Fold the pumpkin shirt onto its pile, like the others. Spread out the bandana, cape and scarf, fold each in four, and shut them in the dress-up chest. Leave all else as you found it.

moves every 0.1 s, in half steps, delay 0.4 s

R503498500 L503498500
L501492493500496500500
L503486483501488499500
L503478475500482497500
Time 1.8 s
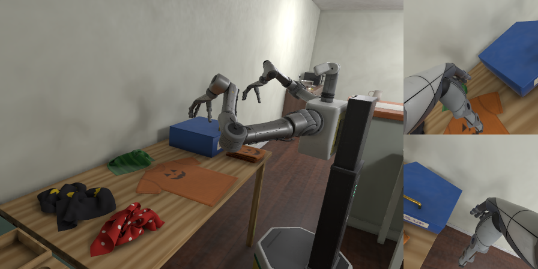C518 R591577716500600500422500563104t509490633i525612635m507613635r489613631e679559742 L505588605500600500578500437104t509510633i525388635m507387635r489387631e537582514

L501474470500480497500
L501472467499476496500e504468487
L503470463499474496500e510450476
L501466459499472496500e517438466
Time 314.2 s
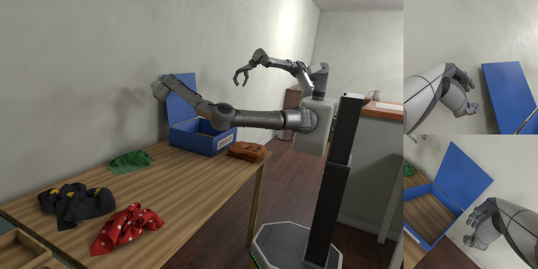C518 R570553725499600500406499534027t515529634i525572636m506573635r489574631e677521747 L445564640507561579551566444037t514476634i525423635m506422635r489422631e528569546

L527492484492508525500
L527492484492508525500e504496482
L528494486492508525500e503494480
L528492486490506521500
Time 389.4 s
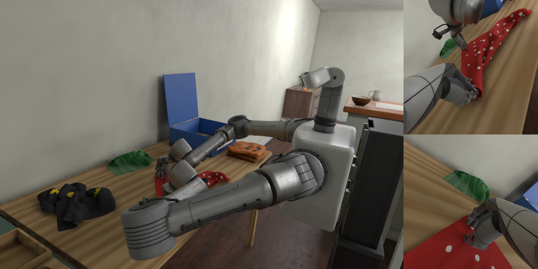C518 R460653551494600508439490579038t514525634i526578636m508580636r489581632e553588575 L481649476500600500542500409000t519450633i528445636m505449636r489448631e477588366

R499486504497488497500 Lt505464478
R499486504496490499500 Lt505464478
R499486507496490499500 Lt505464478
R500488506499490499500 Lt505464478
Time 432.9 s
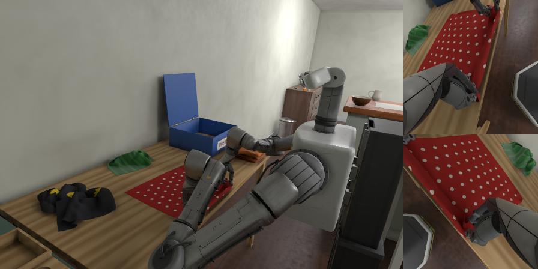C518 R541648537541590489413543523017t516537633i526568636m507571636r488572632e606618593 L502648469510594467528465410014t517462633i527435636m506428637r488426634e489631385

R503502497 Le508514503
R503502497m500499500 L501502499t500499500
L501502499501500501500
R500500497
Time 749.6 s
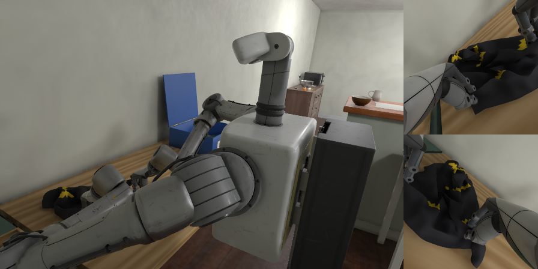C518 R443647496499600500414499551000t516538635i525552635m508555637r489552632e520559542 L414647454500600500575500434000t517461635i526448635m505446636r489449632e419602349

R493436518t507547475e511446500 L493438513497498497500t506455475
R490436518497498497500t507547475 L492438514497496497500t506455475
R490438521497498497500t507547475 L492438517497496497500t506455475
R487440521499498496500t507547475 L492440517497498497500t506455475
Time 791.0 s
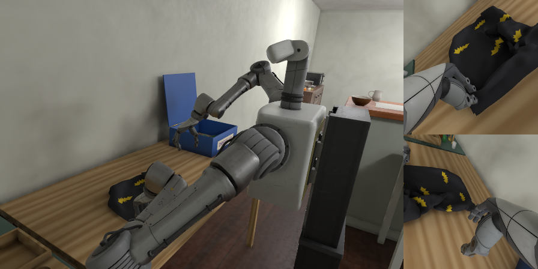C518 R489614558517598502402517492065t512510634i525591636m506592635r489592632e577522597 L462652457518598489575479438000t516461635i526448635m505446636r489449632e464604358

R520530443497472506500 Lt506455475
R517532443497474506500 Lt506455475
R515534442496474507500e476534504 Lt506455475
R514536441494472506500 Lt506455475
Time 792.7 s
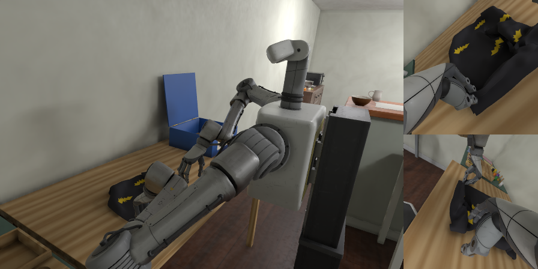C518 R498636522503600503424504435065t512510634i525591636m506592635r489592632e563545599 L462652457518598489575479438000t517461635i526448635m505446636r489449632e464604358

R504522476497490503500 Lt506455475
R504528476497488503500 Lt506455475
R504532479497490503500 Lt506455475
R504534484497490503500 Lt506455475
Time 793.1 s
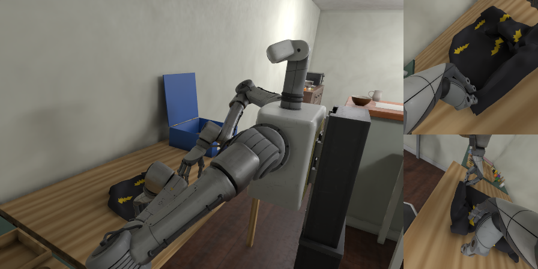C518 R498638520502600502425503434065t512510634i525591636m506592635r489592632e562547599 L462652457518598489575479438000t517461635i526448635m505446636r489449632e464604358

R504534490497492503500 Lt506455475
R504534493 Lt506455475
R501532496500498500500 Lt506455475
R503526497500498500500 Lt506455475
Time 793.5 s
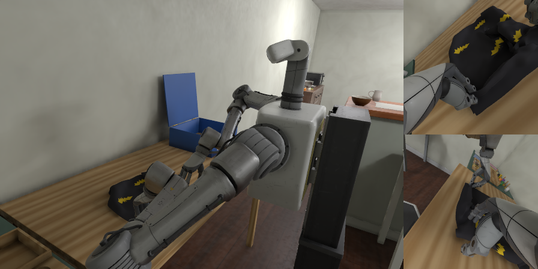C518 R498644515501600501431501428065t512510634i525591636m506592635r489592632e559554599 L462652457518598490575479438000t517461635i526448635m505446636r489449632e464604358

R501518499 Lt506455475
Lt506455475
Lt506455475
R503500500 Lt506455475
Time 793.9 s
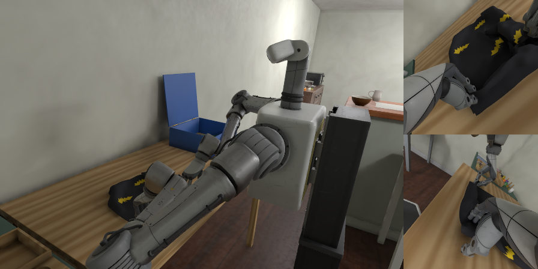C518 R498651514500600500433500426065t512510634i525591636m506592635r489592632e558561598 L462652457518598489575479438000t517461635i526448635m505446636r489449632e464604358

Lt506455475
Lt506455475
Rt500501500 Lt506455475
Rt501505500i500497500m500496500r500496500 Lt506455475
Rt501506500i500495500m500495500r500495500 Lt506455475
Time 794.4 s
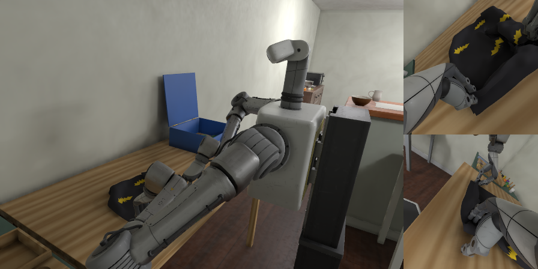C518 R498653514500600500433500425065t512510634i525591636m506592635r489592632e558563598 L462652457518598490575479438000t517461635i526448635m505446636r489449632e464604358

Rm500495500 Lt506455475
Rt501504500i500495500m500495500r500495500 Lt506455475
Rt501504500i500495500m500495500r500495500 Lt506455475
Ri500495500m500495500r500495500 Lt506455475
Rt500503500i500495500m500495500r500495500 Lt506455475
Rt500503501i500494500m500495500r500494500 Lt506455475
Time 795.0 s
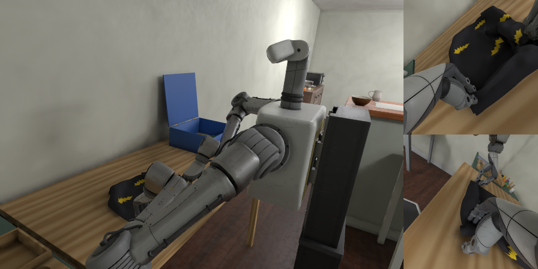C518 R498653514500600500433499425056t513515634i525587636m506588635r489588632e558563598 L462652457518598490575479438000t517461635i526448635m505446636r489449632e464604358

Rt500503500i500494500m500495500r500494500 Lt506455475
Rt501504500i500494500m500495500r500494500 Lt506455475
Rt501504500i500494500m500495500r500494500 Lt506455475
Rt501504500i500494500m500495500r500494500 Lt506455475
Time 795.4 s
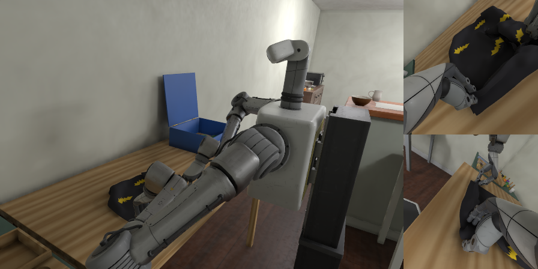C518 R498653514500600500433500425046t513519634i525581636m506582635r489582632e558563598 L462652457518598490575479438000t517461635i526448635m505446636r489449632e464604358

Rt501504500i500494500m500495500r500494500 Lt506455475
Rt501504500i500494500m500495500r500494500 Lt506455475
Rt501504500i500494500m500495500r500494500 Lt506455475
Rt501504500i500494499m500495500r500494500 Lt506455475
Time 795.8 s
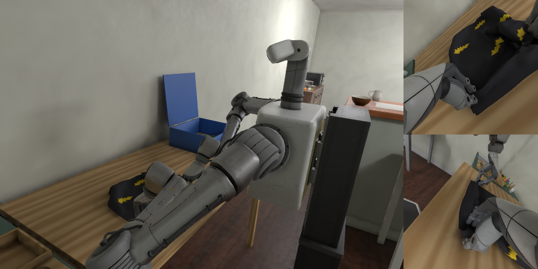C518 R498653514500600500433500425035t514524634i525573636m506576635r489574632e558563598 L462652457518598490575479438000t517461635i526448635m505446636r489449632e464604358

Rt501504500i500494499m500495500r500494499 Lt506455475
Rt501504500i500494500m500495500r500494499 Lt506455475
Rt501505500m500495500r500494500 Lt506455475
Rt501505500i500495500m500495500 Lt506455475
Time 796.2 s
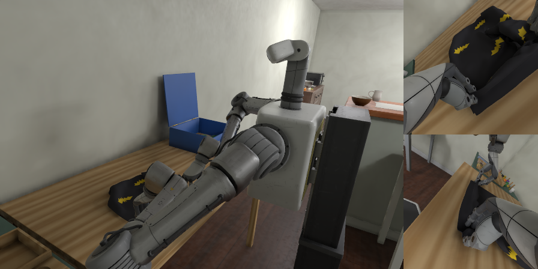C518 R498653514500600500433500425024t515528634i525566636m506571635r489566632e558563598 L462652457518598490575479438000t517461635i526448635m505446636r489449632e464604358

Rt501505500i500494499m500495500r500495500 Lt506455475
Rt501505500i500494499m500495500r500494500 Lt506455475
Rt501505500i500494499m500495500 Lt506455475
Rt501506500i499495499m500495500 Lt506455475
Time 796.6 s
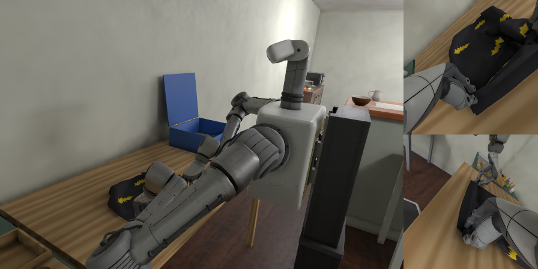C518 R498653514500600500433500425013t516533634i525559636m506565635r489559631e558563598 L462652457518598490575479438000t517461635i526448635m505446636r489449632e464604358

Rt501507500m500495500 Lt506455475
Rt501508500m500494500 Lt506455475
Rt501503499m500494499 Lt506455475
Rt503522492i497488495m500493496 Lt506455475
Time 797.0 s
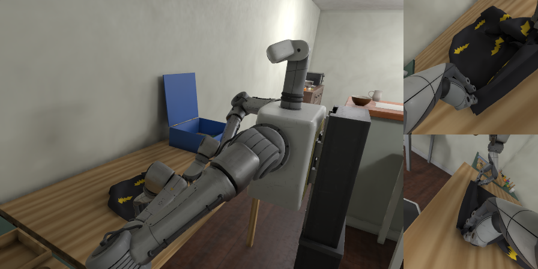C518 R498653514500600500433500425005t516536635i526555636m506559635r489553632e558563598 L462652457518598490575479438000t517461635i526448635m505446636r489449632e464604358

Rt505539482i494480490m499488493 Lt506455475
Rt507548474i492475486m498486491 Lt506455475
Rt507547475i491475487m498485492 Lt506455475
Rt507546475 Lt506455475
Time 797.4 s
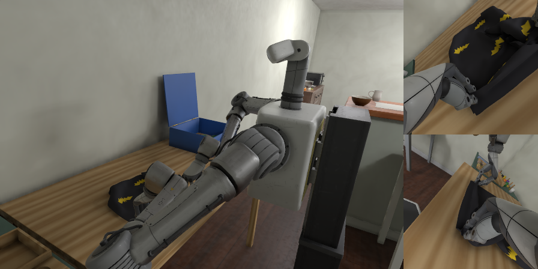C518 R498653514500600500433500425002t516537636i526554636m507556637r489552632e558563598 L462652457518598490575479438000t517461635i526448635m505446636r489449632e464604358

Rt507546475m496486492 Lt506455475
Rt507546475m496485492 Lt506455475
Rt507546475 Lt506455475
Rt506545475 Lt506455475
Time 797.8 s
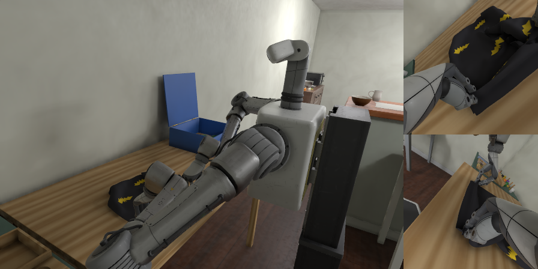C518 R498653514500600500433500425000t517540635i526553636m510556636r489552632e558563598 L462652457518598490575479438000t517461635i526448635m505446636r489449632e464604358

Rt506545475 Lt506455475
Rt506545475 Lt506455475
Rt506545475 Lt506455475
Rt506545475 Lt506455475
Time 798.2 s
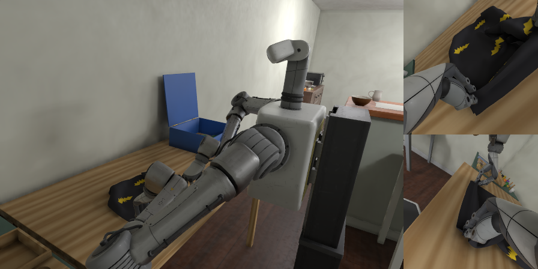C518 R498653514500600500433500425000t517541635i526553635m505554635r489552632e558563598 L462652457518598490575479438000t517461635i526448635m505446636r489449632e464604358

Rt506545475 Lt506455475
Rt506545475 Lt506455475
R501504499t506545475 Lt506455475
Rt506545475 Lt506455475
Rt506545475 Lt506455475
Rt506545475 Lt506455475
Rt506545475 Lt506455475
Rt506545475 Lt506455475
Rt506545475 Lt506455475
Rt506545475 Lt506455475
Rt506545475 Lt506455475
Rt506545475 Lt506455475
Rt506545475 Lt506455475
Rt506545475 Lt506455475
Rt506545475 Lt506455475
Rt506545475 Lt506455475
Rt506545475 Lt506455475
Rt506545475 Lt506455475
Rt506545475 Lt506455475
Rt506545475 Lt506455475
Rt506545475 Lt506455475
R501498501t506545475 L501494501t506455475
R500486500t506545475 L501484501501502501500t506455475
R497472503501500499500t506545475 L499472501500504503500t506455475
R496460504501502499500t506545475 L499462501500506503500t506455475
R493454504503502497500t506544475e487442496 L497456506499506504500t506455475e503518517
R492448506503502497500t506544475e484434493 L496450513500508506500t506455475e557612548
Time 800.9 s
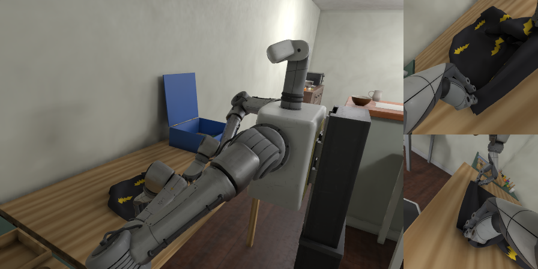C518 R498653514500600500433500426000t517541635i526553635m505554635r489552632e558562598 L462651457518598490575479438000t517461635i526448635m505446636r489449632e463604358

R490446510503504497500t506544475e487430493 L494450511500508506500t506455475e592664580
R487446513503504497500t506544475 L493452504499506504500t506455475e584638597
R486446514501504499500t506544475 L490452507497504503500t506455475e536572586
R483450517501506499500t506544475 L489452514497506500500t506455475e482506555
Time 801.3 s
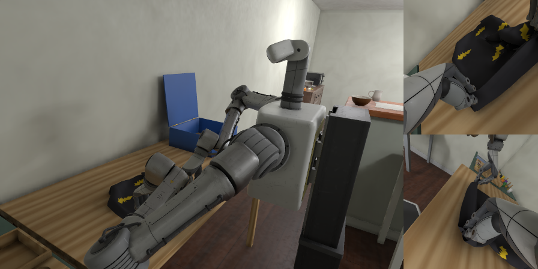C518 R497644515501600501433502426000t517542635i526553635m505553635r489552632e557554598 L461643459515598489573481434000t517461635i526448635m505446636r489449632e462603359

R482452521501506499500t506544475 L486452520499506501500t506455475e446464529
R479452521503506497500t506544475 L482452521499506501500t506455475e436444516
R480452523503506497500t506544475 L480452523500506500500t506455475e436438513
R479452524503506500500t506544475 L480450526500506500500t506455475e439436513
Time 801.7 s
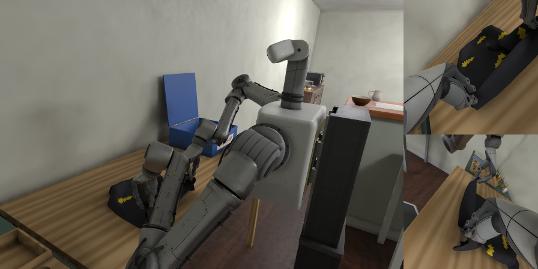C518 R494633518503600502430503428000t517542635i526553635m505553635r489552632e556540596 L459633461513599489570483431000t517461635i526448635m505446636r489449632e477629375

R479452527503506500500t506544475 L480450526500504500500t506455475e443434512
R479452527501506499500t506544475 L480450526500506500500t506455475e448432510
R480452526501506499500t506544475 L480452526t506455475e452432509
R479452524501506499500t506544475e501438470 L482452524503506500500t506455475e456432507
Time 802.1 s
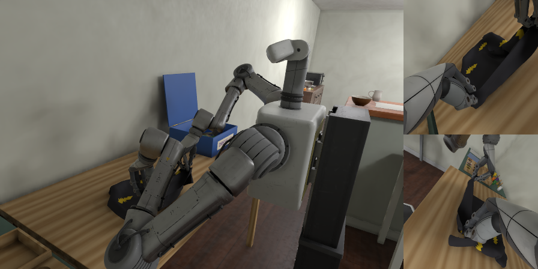C518 R489623523504600503427505431000t517542635i526553635m505553635r489552632e556527594 L455623465512598487567483428000t517461635i526448635m505446636r489449632e465619380

R480452526501506499500t506544475e503450475 L483452523503506500500t506455475e462432504
R482454524501508499500t506544475e507462482 L483454523503506500500t506455475e466432506
R480454526504508499500t506544475e508474489 L482452524504504501500t506455475e472442511
R480454526504508499500t506544475e508480491 L482452524503504503500t506455475e475448514
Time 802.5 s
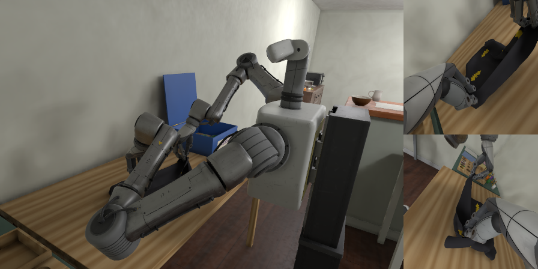C518 R485614529505600504424506435000t517542635i526553636m505553635r489552632e558513589 L450613471511598486565482426000t517461635i526448635m505446636r489449632e453605382

R480454526501508499500t506544475e507478490 L482452524501506501500t506455475e476442513
R480454526501508499500t506544475e506480491 L482452524501506501500t506455475e480444514
R482454524501508499500t506544475e506486494 L483456523503504500500t506455475e485462518
R485460521501508499500t506544475e506492497 L486460523504504501500t506455475
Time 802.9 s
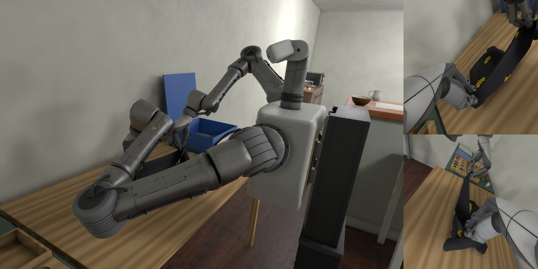C518 R480604534506600504421507439000t517542635i526553636m505553635r489552632e560505586 L446604476510599488562484423000t517461635i526448635m505446636r489449632e446591384

R487466518t506544475e503496497 L487466518t506455475
R489474514503504500500t506544475 L492472514501504501500t506455475
R494482509t506544475 L494482509t506455475
Rt506544475 Lt506455475
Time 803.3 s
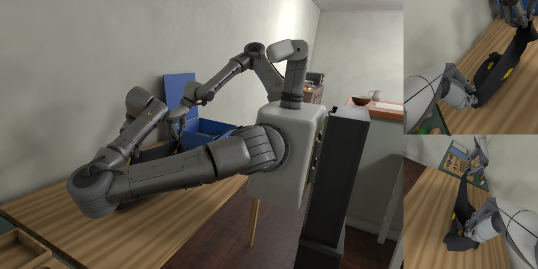C518 R476595540507600504418508444000t517542635i526553636m505553635r489552632e563501584 L442594481509599488559485421000t517461635i526448635m505446636r489449632e442580387

Rt506544475 Lt506455475
Rt506544475 Lt506455475
Rt506544475 Lt506455475
Rt506544475 Lt506455475
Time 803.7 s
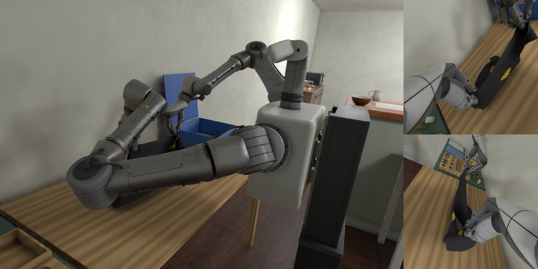C518 R473590542507600505417509446000t517542635i526553636m505553635r489552632e564500584 L440590484508599489558486419000t517461635i526448635m505446636r489449632e440577391

Rt506543475 Lt506455475
R500500497t506543475 Lt506455475
Rt506543475 Lt506455475
R501498499t506543475 Lt506455475
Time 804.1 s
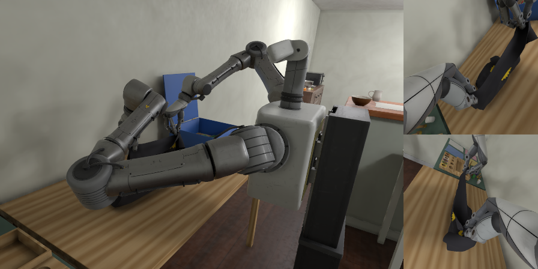C518 R474590542508600505417509446000t517542635i526554636m505553635r489552632e564500584 L440590484508599489558486419000t517461635i526448635m505446636r489449632e440577391

Rt506543475 Lt506455475
Rt506543475 L501498499t506455475
Rt506543475 Lt506455475
Rt506543475 Lt506455475
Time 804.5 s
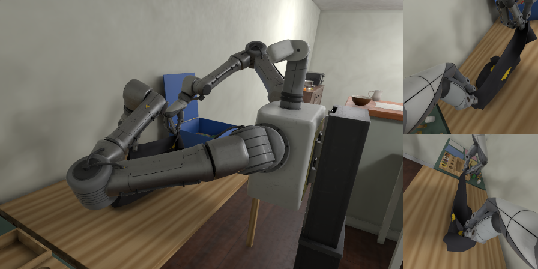C518 R473591542508600505417509446000t517542635i526554636m505553635r489552632e564500584 L440590484508599489558486419000t517461635i526448635m505446636r489449632e440577391

Rt506543475 Lt506455475
Rt506543475 Lt506455475
Rt506543475 Lt506455475
Rt506543475 Lt506455475
Rt506543475 Lt506455475
Rt506543475 Lt506455475
Rt506543475 Lt506455475
Rt506543475 Lt506455475
Rt506543475 Lt506455475
Rt506543475 L501496499t506455475
R497492503499502501500t506543475 L497490503t506455475
R493482507t506543475 L492484506501498501500t506455475
R487474513500504500500t506543475 L487476510t506455475
R485468516500506500500t506543475 L482470513t506455475
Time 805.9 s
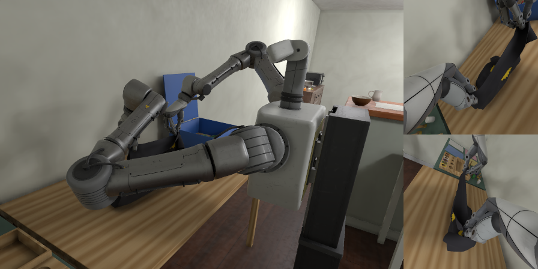C518 R473590542508600505417509446000t517542635i526554636m505553635r489552632e564500584 L439590484508599489558486419000t517461635i526448635m505446636r489449632e440577391

R479462518500506500500t506543475 L479462516501498501500t506455475
R477458520500506500500t506543475 L477460517t506455475
R477458520500506500500t506543475 L476458519501498501500t506455475
R477456520501506501500t506543475e489494492 L475458517501498501500t506455475
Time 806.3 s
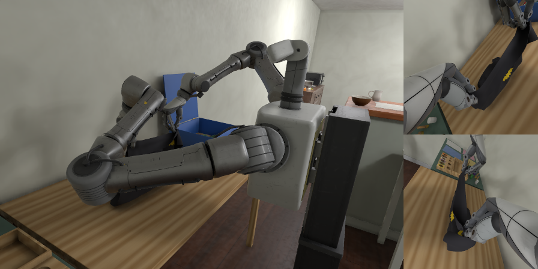C518 R471587544507600504415508448000t517543635i526554636m505553635r489552632e564500584 L437586486508599489558487420000t517461635i526448635m505446636r489449632e439575392

R477456520501506501500t506543475e487492490 L476456516501496501500t506455475
R477456520500506500500t506543475e486494492 L476456516t506455475
R476454519500506500500t506543475 L476456516503498503500t506455475
R477456520501506501500t506543475 L476456516503498503500t506455475
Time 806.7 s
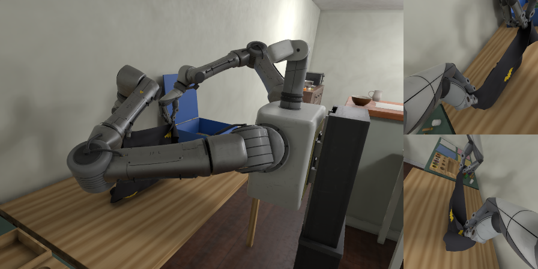C518 R466579549508600503413508451000t517543635i526554636m505553635r489552632e564500584 L431578490508599490560488421000t517461635i526448635m505446636r489449632e438570397

R479456518501506501500t506543475 L477456514503498503500t506455475
R479456518500506500500t506543475 L479456516501498501500t506455475
R477454517500506500500t506543475 L479456516501496501500t506455475e499458516
R477456517501506501500t506543475 L477456514501496501500t506455475e499448507
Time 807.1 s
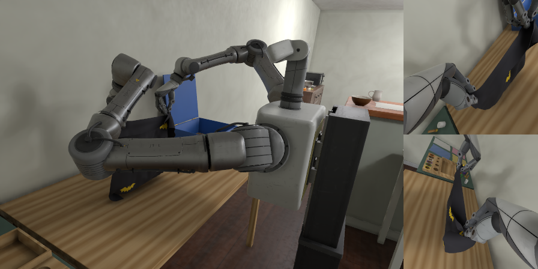C518 R460570553507600503411508455000t517543635i526554636m505553635r489552632e563498582 L426569494507599491561489422000t517461635i526448635m505446636r489449632e437564402

R477454517500506503500t506543475e486500492 L476454513503496503500t506455475e500452511
R479454516500506503500t506543475e479498487 L476454513t506455475
R479454518501506501500t506543475 L477454514503496503500t506455475
R480456517501506501500t506543475 L479456513t506455475
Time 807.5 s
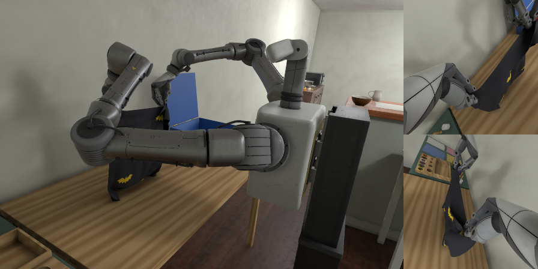C518 R455560557507600503409508459000t517543635i526554636m505553635r489552632e561497581 L421560498507599492563490423000t517461635i526448635m505446636r489449632e436556406

R479454518500506503500t506543475 L479454513501496501500t506455475
R479454516500506503500t506543475 L479454513t506455475
R480458514500506500500t506543475 L480458511501496504500t506455475
R485462513500506500500t506543475 L483462509t506455475
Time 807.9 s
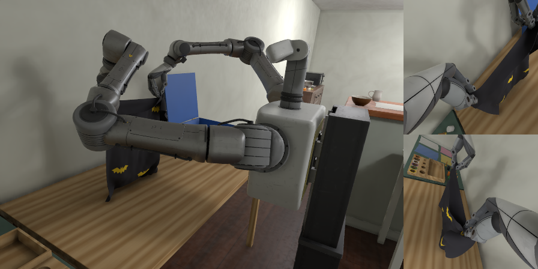C518 R450551561506600502407507463000t517543635i526554636m505553635r489552632e558495578 L415551501506600494565491425000t517461635i526448635m505446636r489449632e437547410

R487470510t506543475e477498486 L486468506t506455475
R492476506500504503500t506543475e482496487 L490476504501498501500t506455475
R497484503t506543475 L496484501t506455475
Rt506543475 Lt506455475
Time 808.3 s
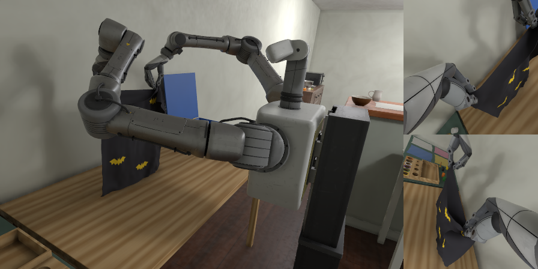C518 R445542565505600501406506467000t517543635i526554636m505553635r489552632e554495576 L410542504505600494567492426000t517461635i526447635m505446636r489449632e438541415

Rt506543475 Lt506455475
Rt506543476 Lt506455475
Rt506543476 Lt506455475
Rt506543475 Lt506455475
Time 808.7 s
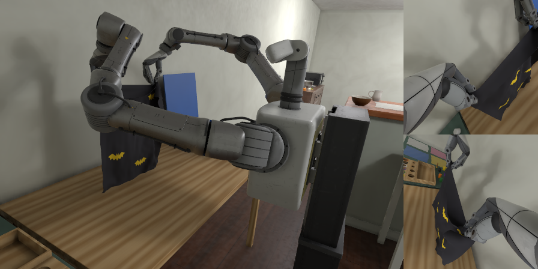C518 R443538566504600501405504469000t517543634i526554636m505553635r489552632e552494574 L408538505505600495568493427000t517461635i526447635m505446636r489449632e438537418

Rt506543475 Lt506455475
Rt506543476 Lt506455475
Rt506543476 Lt506455475
Rt506543476 Lt506455475
